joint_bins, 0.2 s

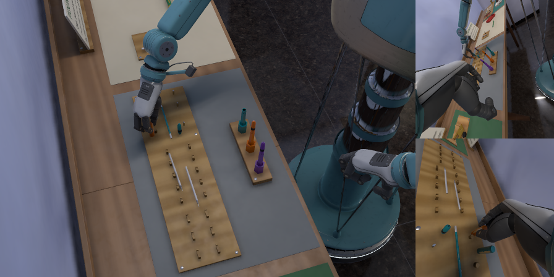R joints 33 42 -48 45 85 -25 -33, 499 -439 46, 0 0 -100, 98 18 0, 6, tips 16 36 125, 21 59 126, 4 56 126. L joints 79 37 -108 91 -69 37 126, 421 99 206, 0 0 -100, 0 100 0, 29, tips 16 -17 107, 16 -77 108, 6 -44 75. Torso joints 496. Base. Camera 1018 160 1097, -45 -35 -82, -62 79 0

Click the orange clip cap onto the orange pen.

128 128 128 128 128 128 128 0 128 129 127 128 127 127 128 127 127 128 128 128 128 128 128 128 77 128 128 128 128 128 128 128 128 128 128 128 128 128
